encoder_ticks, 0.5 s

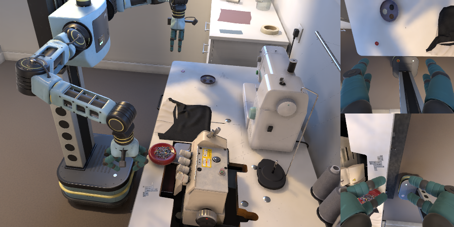R joints 39 97 -50 85 -79 82 -22, 363 -581 103, -2 7 -100, -98 -19 0, 39, tips 19 -27 112, 19 28 112, -19 27 112, -19 -27 112. L joints 92 41 -77 107 -84 103 -24, 441 138 218, 0 0 -100, 0 -100 0, 112, tips 19 66 131, 19 -66 131, -19 -66 131, -19 66 131. Torso joints 622. Camera 571 -1220 839, -9 79 -61, 99 13 3
2494,3157,1479,3012,1148,2978,1793,39,19,-27,112,19,28,112,-19,27,112,-19,-27,112,3100,2520,1169,3260,1092,3223,1774,112,19,66,131,19,-66,131,-19,-66,131,-19,66,131,622

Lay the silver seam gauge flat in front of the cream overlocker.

done
